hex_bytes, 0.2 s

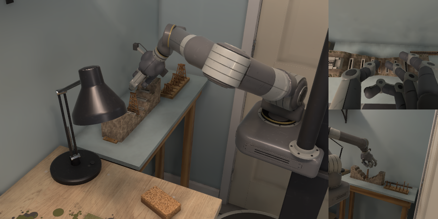R -98 667 1278, -52 81 25, 42 -1 91, 13, tips 0 -21 176, 30 51 178, 0 15 178, -30 -25 119. Base. Camera 1686, 1 52 85, 100 -3 0

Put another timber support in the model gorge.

8039D479E800800800EB0800800800800800800800800800800800800800800800
